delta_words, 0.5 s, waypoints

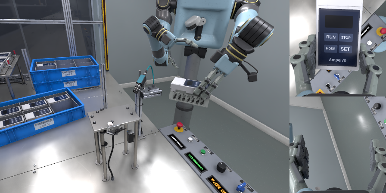R 202 194 745, 72 52 -46, -57 82 3, 100. L 215 250 537, -43 89 17, 38 0 93, 68. Camera 1486, 2 47 88, 100 -5 0

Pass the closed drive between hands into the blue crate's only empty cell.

R left 7 up 24 near 105 tipnear 14 ccw 22 tipleft 21 L up 1 tipaway 0 close 10
